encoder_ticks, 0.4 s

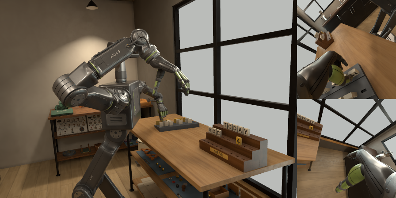R joints 44 110 1 118 111 -88 27, 302 -386 467, 0 0 -100, 100 0 0, 96, tips 15 -12 123, 21 106 124, 4 106 125, -13 107 122, -28 104 102. L joints 66 94 -108 45 155 -92 -135, 186 658 101, 2 -7 -100, -35 93 -7, 18, tips 15 -24 124, 15 -71 125, 7 -43 74, -10 -40 66, -21 -39 59. Torso joints 453. Base. Camera 325 -1187 566, -13 98 -15, 99 12 -6
2549,3297,2057,3394,3312,1050,2353,96,15,-12,123,21,106,124,4,106,125,-13,107,122,-28,104,102,2805,3123,820,2555,3807,1006,516,18,15,-24,124,15,-71,125,7,-43,74,-10,-40,66,-21,-39,59,453,0,0,2048

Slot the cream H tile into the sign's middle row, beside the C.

2549,3296,2057,3394,3312,1050,2353,96,15,-12,123,21,106,124,4,106,125,-13,107,122,-28,104,102,2769,3091,765,2531,3881,1034,466,8,15,-31,124,15,-63,125,6,-43,74,-10,-40,66,-21,-39,59,453,0,0,2048
